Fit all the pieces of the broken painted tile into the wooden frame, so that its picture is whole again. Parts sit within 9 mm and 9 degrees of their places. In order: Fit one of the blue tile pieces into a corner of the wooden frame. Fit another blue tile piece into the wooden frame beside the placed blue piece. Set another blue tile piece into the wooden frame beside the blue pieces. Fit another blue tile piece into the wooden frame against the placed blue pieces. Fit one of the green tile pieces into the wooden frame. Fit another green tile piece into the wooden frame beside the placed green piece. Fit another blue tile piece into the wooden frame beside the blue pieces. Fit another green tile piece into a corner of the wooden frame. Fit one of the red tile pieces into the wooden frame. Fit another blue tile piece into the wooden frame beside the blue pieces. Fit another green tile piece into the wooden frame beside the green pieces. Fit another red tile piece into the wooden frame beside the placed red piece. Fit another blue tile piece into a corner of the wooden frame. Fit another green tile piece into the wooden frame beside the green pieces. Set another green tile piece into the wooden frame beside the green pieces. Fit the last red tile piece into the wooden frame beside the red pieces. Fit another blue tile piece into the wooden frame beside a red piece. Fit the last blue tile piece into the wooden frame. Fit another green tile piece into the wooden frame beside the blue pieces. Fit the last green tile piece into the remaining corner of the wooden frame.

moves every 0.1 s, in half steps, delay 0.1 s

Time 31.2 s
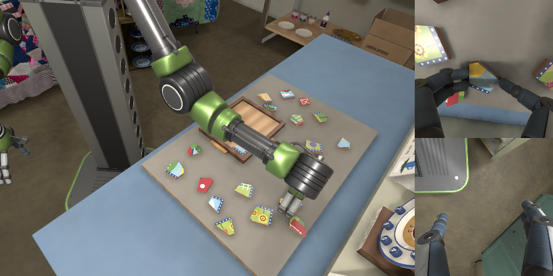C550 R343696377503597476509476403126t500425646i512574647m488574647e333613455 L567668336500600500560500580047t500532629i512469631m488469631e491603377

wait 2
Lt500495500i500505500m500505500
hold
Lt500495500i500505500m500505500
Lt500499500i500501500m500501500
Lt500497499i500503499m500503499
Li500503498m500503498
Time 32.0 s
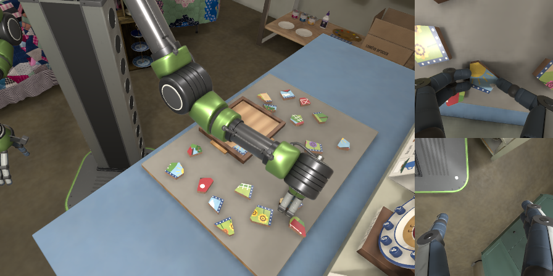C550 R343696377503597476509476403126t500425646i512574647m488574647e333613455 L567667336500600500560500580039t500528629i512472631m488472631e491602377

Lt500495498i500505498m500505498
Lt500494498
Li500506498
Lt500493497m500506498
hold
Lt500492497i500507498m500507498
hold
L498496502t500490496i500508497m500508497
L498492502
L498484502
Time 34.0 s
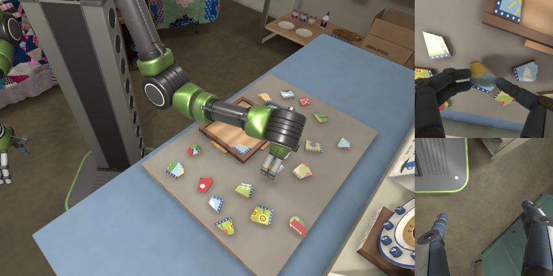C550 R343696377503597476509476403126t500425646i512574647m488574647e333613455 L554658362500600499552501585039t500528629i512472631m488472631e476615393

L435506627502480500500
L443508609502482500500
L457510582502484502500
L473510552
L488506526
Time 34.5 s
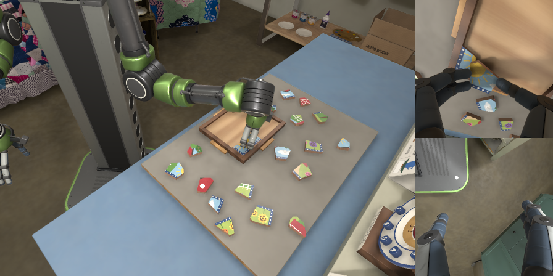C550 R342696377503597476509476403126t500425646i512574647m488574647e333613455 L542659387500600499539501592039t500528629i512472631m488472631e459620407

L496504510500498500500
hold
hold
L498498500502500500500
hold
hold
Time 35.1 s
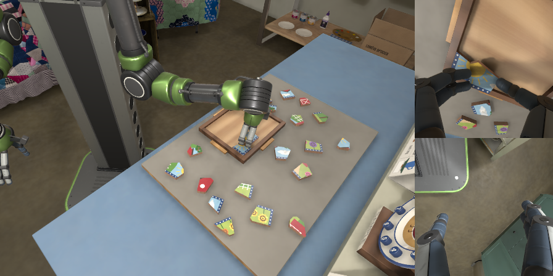C550 R342696377503597476509476403126t500425646i512574647m488574647e333613455 L541660389500600500538500593039t500528629i512472631m488472631e457621409

hold
L502502502
L504506502
L504510502
L502512502
L500514500
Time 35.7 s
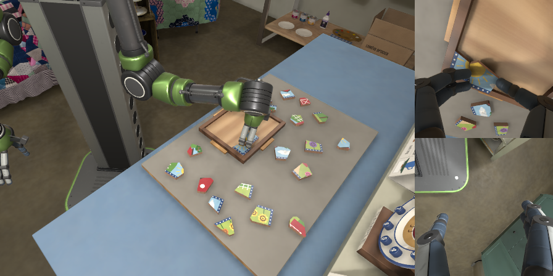C550 R342696377503597476509476403126t500425646i512574647m488574647e333613455 L541661389500600500538500593039t500528629i512472631m488472631e458621408

L498512500
L498510498
L500506498
L500504496
L502502496
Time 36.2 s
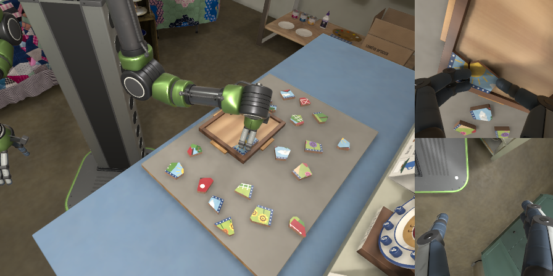C550 R342696377503597476509476403126t500425646i512574647m488574647e333613455 L542664389500600500538500593039t500528629i512472631m488472631e458621408

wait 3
Lt500491497i500507498m500507498
Lt500497499i500502499m500502499
Lt500501500i500499500m500499500
Lt500502500i500498500m500498500
Lt500504500i500496500m500496500
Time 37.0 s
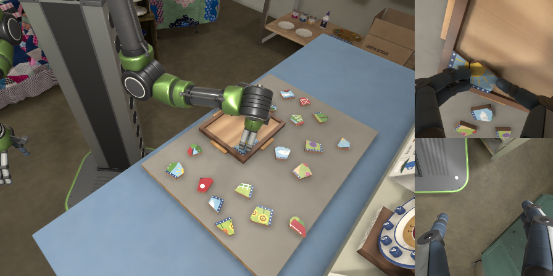C550 R342696377503597476509476403126t500425646i512574647m488574647e333613455 L542665388500600500538500593039t500528629i512472631m488472631e458621408

Lt500504500
hold
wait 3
L498498500
L498492500
L498484500
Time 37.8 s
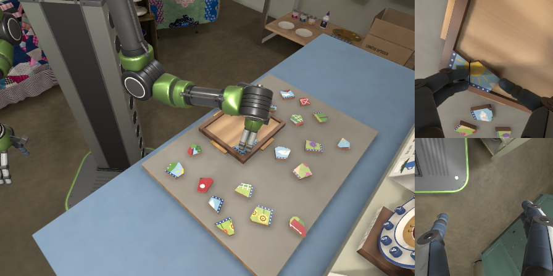C550 R342696377503597476509476403126t500425646i512574647m488574647e333613455 L542664388500600500538500593047t500532629i512468631m488468631e458621408

L498474502
L498468502
L500470502
L500476500
L498486502500498500500
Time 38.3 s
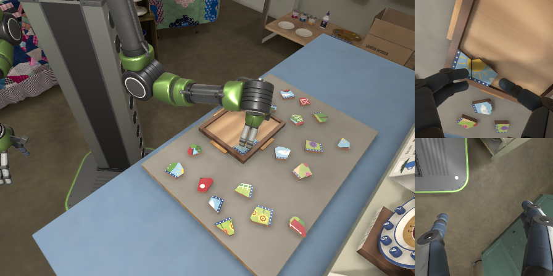C550 R342696377503597476509476403126t500425646i512574647m488574647e333613455 L542659388500600500538500592047t500532629i512468631m488468631e459620408

L498492502
hold
hold
hold
B498502500
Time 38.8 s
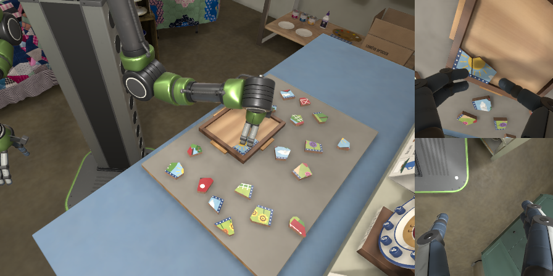C550 R342696377503597476509476403126t500425646i512574647m488574647e333613455 L542658389500600500537500593047t500532629i512468631m488468631e459620408

B492507500
B484514500
B475522500
B467528500
B461534499
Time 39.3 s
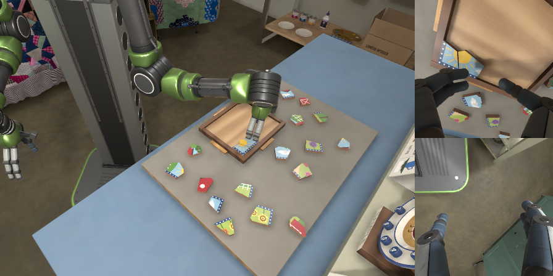C550 R351696386503597476509476403126t500425646i512574647m488574647e342613465 L550657398500600501537499593047t500532629i512468631m488468631e468620418

B456538499
B453541500
B451542500
B451543499
B452542499
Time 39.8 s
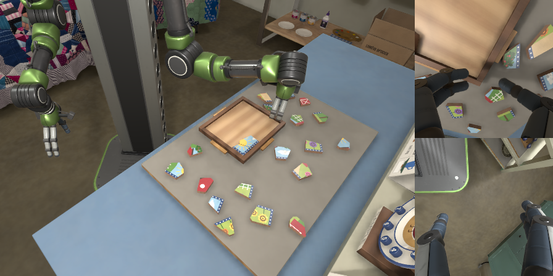C550 R374696412503597476509476403126t500425646i512574647m488574647e365613490 L574658423500600500537500593047t500532629i512468631m488468631e491620442

B455540500
B459536500
B464530500
B471524500
B479518500
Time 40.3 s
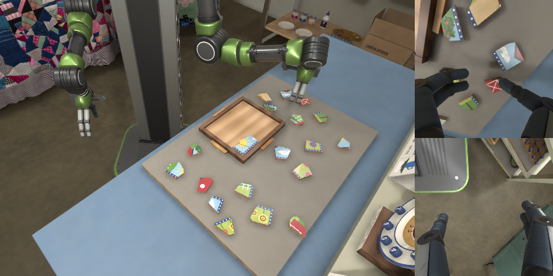C550 R392695431503597476509476403126t500425646i512574647m488574647e381613508 L592658443500600500537500593047t500532629i512468631m488468631e507620460

B488511499
hold
hold
hold
hold
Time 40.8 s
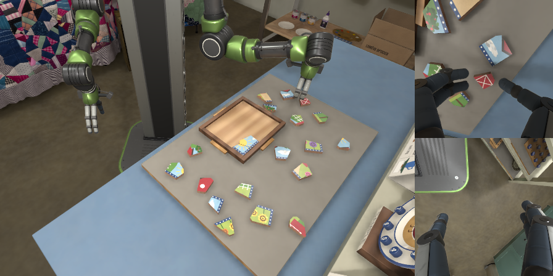C550 R396696435503597476509476403126t500425646i512574647m488574647e387613514 L595657446500600500538500593047t500532629i512468631m488468631e512620466

L502500502
hold
hold
hold
hold
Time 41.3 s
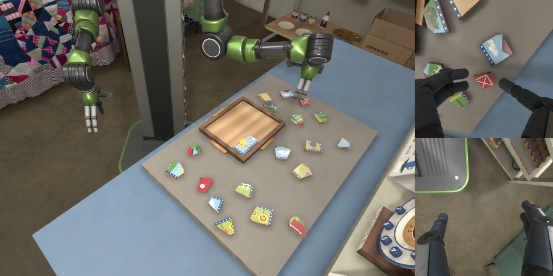C550 R396696435503597476509476403126t500425646i512574647m488574647e386613514 L595658446500600500538500593047t500532629i512468631m488468631e513620466

L494498498498498496500
L488496494496492492500
L470494482490482478500
L452490469484472464500
L432486457473462452500
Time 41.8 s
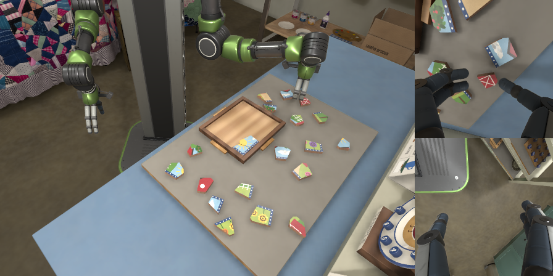C550 R396696435503597476509476403126t500425646i512574647m488574647e386613514 L593657444509600497531500595047t500532629i512468631m488468631e510621467

L423484451461454450500
L417486447454454459500
L419490445452456473500
L423492443452458489500
L425496439450462499500
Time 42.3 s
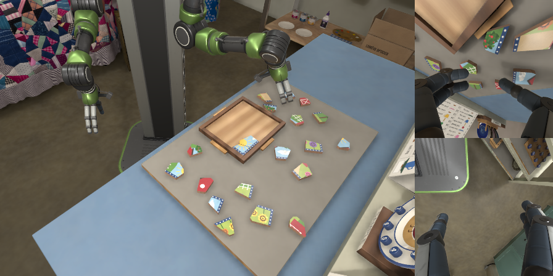C550 R396696435503597476509476403126t500425646i512574647m488574647e386613514 L576654432543587478501525597047t500532629i512468631m488468631e489620481

L427496437452466509500
L427498435454468517500
L427498433456470524500
L425500433458472530500
L425498433462474534500
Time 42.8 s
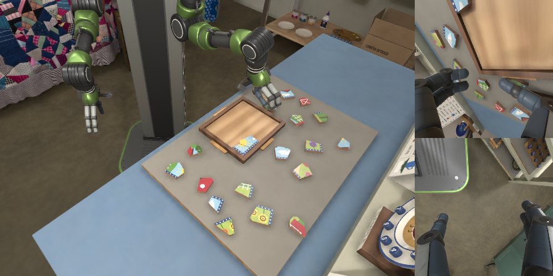C550 R396696435503597476509476403126t500425646i512574647m488574647e386613514 L559653417544580460472555579047t500532629i512468631m488468631e485618490

L423498435466474538500
L421500437470474540500
L419500437472474544500
L419502439475474546500
L419502441481472548500
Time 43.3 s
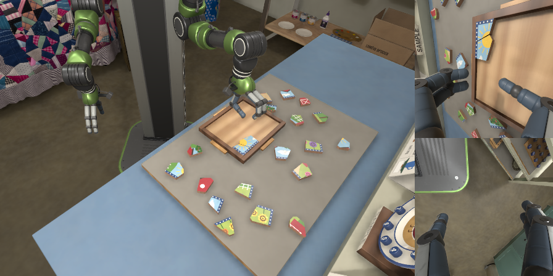C550 R396696435503597476509476403126t500425646i512574647m488574647e386613514 L541653403531580448441559555047t500532629i512468631m488468631e487618492

L419502445487470548500
L419500445493470548500
L419502443501466550500
L421504441509464548500
L421506439519460546500
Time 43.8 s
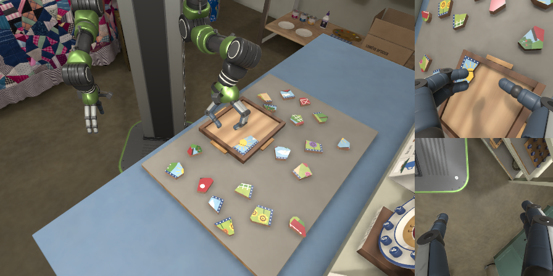C550 R396696435503597476509476403126t500425646i512574647m488574647e386613514 L522654390514585450412534533047t500532629i512468631m488468631e492619489

L421508435530458542500
L423508433538454536500
L421508431542450530500
L421508433544446522500
L421508435542444516500
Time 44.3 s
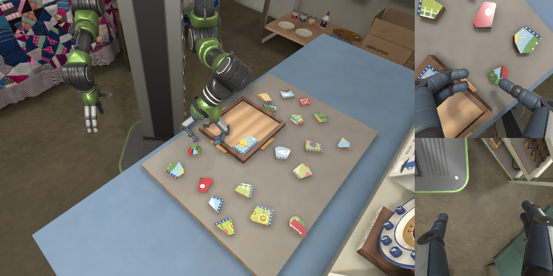C550 R396696435503597476509476403126t500425646i512574647m488574647e386613514 L503656377502597477400503502047t500532629i512468631m488468631e501621473

L421506437534442510500
L423504439524442506500
L431502447514448504500
L444500459506456502500
L462498474502470502500
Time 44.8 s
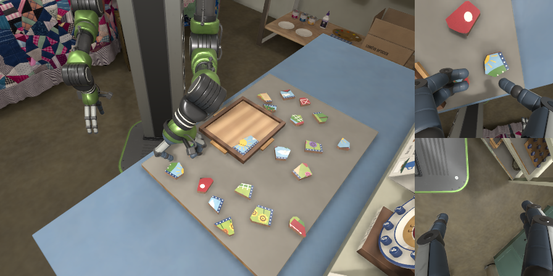C550 R396696435503597476509476403126t500425646i512574647m488574647e386613514 L486658363500600500408500460047t500532629i512468631m488468631e502620456

L480498488500484500500
L492498496
L498500500498498500500
hold
hold
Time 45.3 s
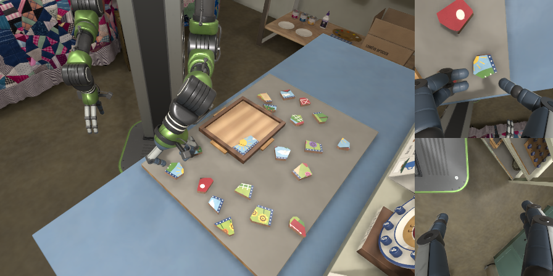C550 R396696435503597476509476403126t500425646i512574647m488574647e386613514 L482658361500600500413500451047t500532629i512468631m488468631e501620453

hold
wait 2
L500514500t500502502i500499501m500499501
L498530500500498500500
L496540500t500501501
L496542500500498500500
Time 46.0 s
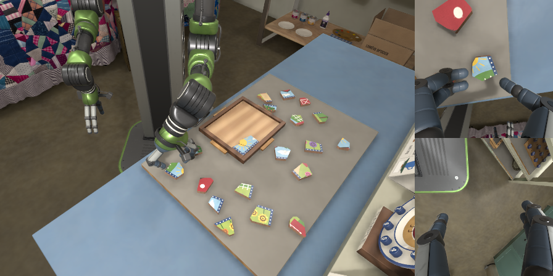C550 R396696435503597476509476403126t500425646i512574647m488574647e386613514 L482662360500600500413500450050t500534631i512467632m488467632e501620454

L496534500
L498526502
L500514502
hold
hold
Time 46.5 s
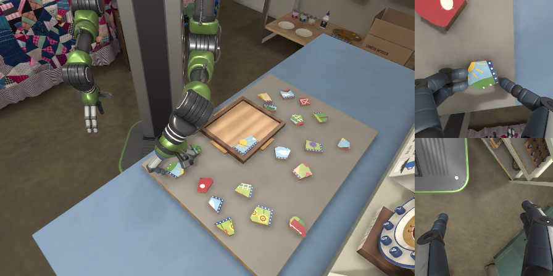C550 R396696435503597476509476403126t500425646i512574647m488574647e386613514 L482668360500600500414500450050t500534631i512467632m488467632e500620455

hold
Lt500495499i500505499m500505499
hold
L500496502
Lt500499499i500500499m500500499
Lt500498499i500501499m500501499
L500500502t500495498i500503499m500504499
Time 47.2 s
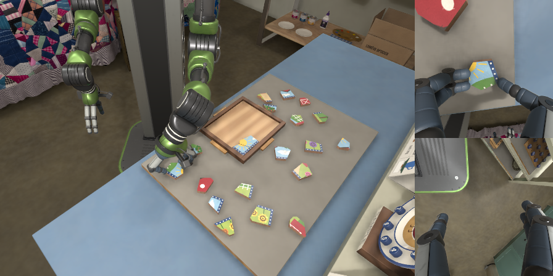C550 R396696435503597476509476403126t500425646i512574647m488574647e386613514 L482667360500600500414500450041t500529629i512471631m488471631e501620455

Li500504499m500504499
Lt500495498m500505499
Lt500494498i500505499
hold
Lt500493497m500506498
Lt500492497i500506498
L500498502
hold
L500492502t500491496i500507497m500508497
L500484502
L502472504t500489495i500508497
L506460506
L522456516500504500500
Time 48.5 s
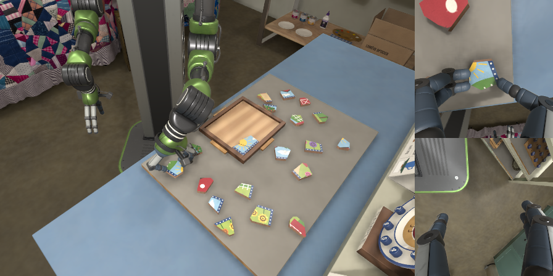C550 R396696435503597476509476403126t500425646i512574647m488574647e386613514 L482664360500600500414500450041t500529629i512471630m488471630e501620455

L544460532500510500500
L577472557500514500500
L609486581500518500500
L633496595500520500500
L643502604502520500500
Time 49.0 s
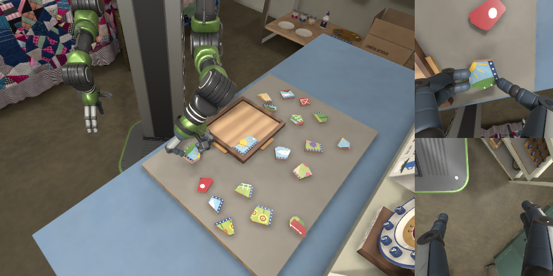C550 R396696435503597476509476403126t500425646i512574647m488574647e386613514 L497658371500600499409500458041t500529629i512471630m488471630e502621461

L637506600502516498500
L619510589502512498500
L589510567
L556510543
L530506522
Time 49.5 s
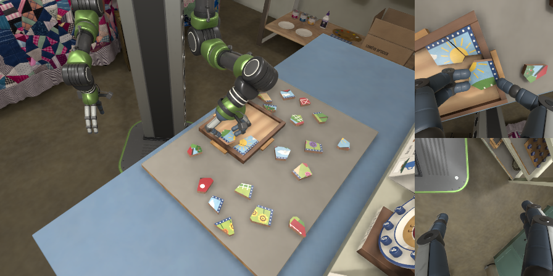C550 R396696435503597476509476403126t500425646i512574647m488574647e386613514 L525660391500600500406500467041t500529629i512471630m488471630e501621471

hold
hold
L500500500
hold
hold
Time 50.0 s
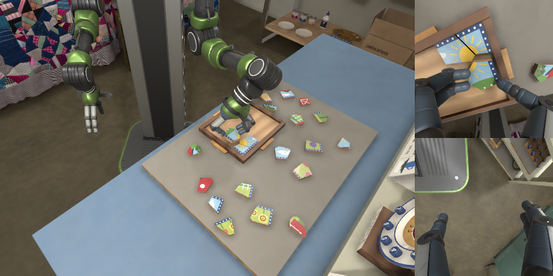C550 R396696435503597476509476403126t500425646i512574647m488574647e386613514 L526660392500600500406500467041t500529629i512471630m488471630e501621471

hold
L498502500
L498506498500498500500
L498510498
L498514500
L498514500498498500500
L500512502
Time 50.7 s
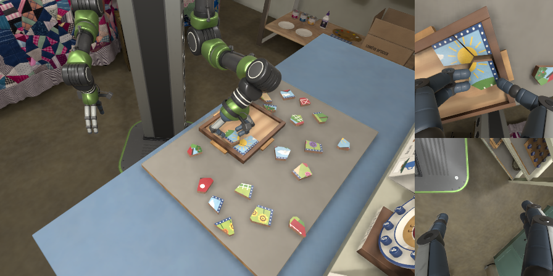C550 R396696435503597476509476403126t500425646i512574647m488574647e386613514 L526662392500600501406501466041t500529629i512471630m488471630e501621471

L500508500
L502506498500500500500
L502504496
L502502494
L502500494
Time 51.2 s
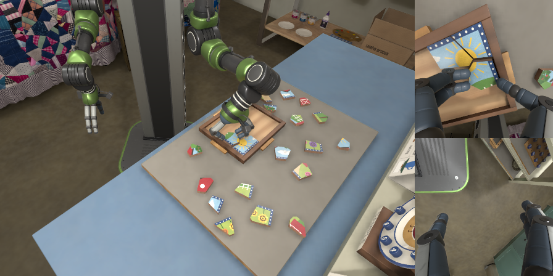C550 R396696435503597476509476403126t500425646i512574647m488574647e386613514 L526664391500600500406500466041t500529629i512471630m488471630e501621472

L502500494
hold
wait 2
Lt500492497i500507498m500507498
Lt500497499i500502499m500502499
Lt500501500i500499500m500499500
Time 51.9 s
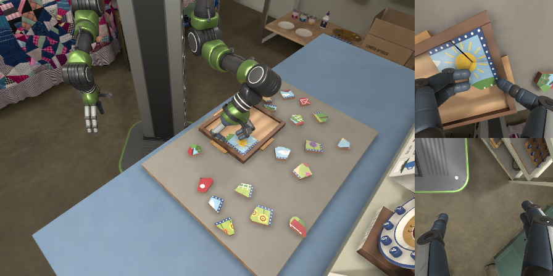C550 R396696435503597476509476403126t500425646i512574647m488574647e386613514 L527665390500600500406500466041t500529629i512471630m488471631e502621470

Lt500502500i500498500m500498500
Lt500503500i500497500m500497500
Lt500503500m500498500
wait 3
L500492502
L502484502
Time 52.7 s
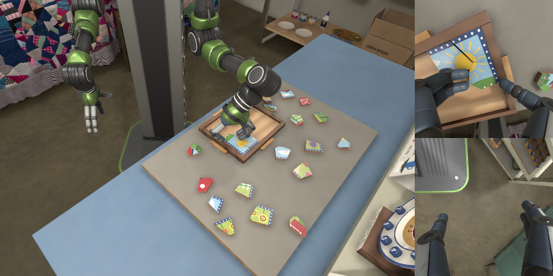C550 R396696435503597476509476403126t500425646i512574647m488574647e386613514 L527665390500600500406500466047t500532629i512468630m488469630e502621470

L514474502500498500500
L530470502500494500500
L564470503500486500500
L598476503500482500500
L628486503500478500500t500500501
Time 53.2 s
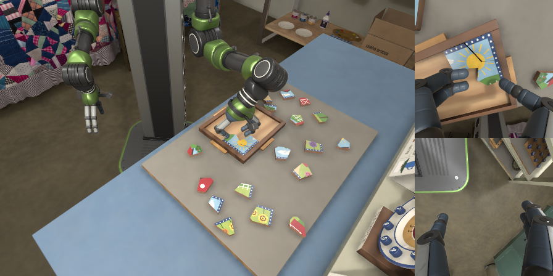C550 R396696435503597476509476403126t500425646i512574647m488574647e386613514 L534659390500600500408500461047t500532629i512468630m488469630e505621466

L646494504500478500500
L654496506500478500500
L658498506500480498500
L656498506500482498500
L656498506500486498500
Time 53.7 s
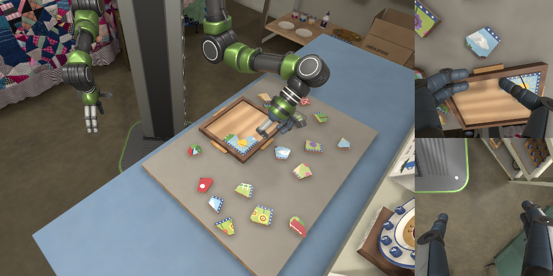C550 R396696435503597476509476403126t500425646i512574647m488574647e386613514 L568658391499600500416499446047t500533630i512468630m488469630e521618455

L656498506500490498500
L656498506500492498500
L654498506500494498500
L650500506500496498500
L632504505
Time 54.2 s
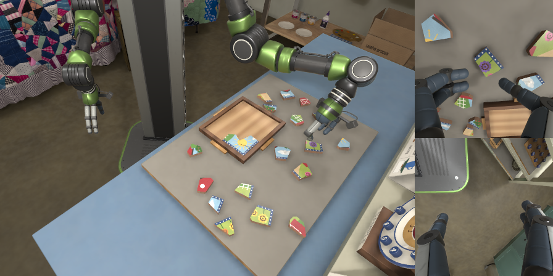C550 R396696435503597476509476403126t500425646i512574647m488574647e386613514 L600658392499600500420499440047t500532630i512468630m488469630e541609447

L608506505500498498500
L572506505
L540504502
hold
L502500502
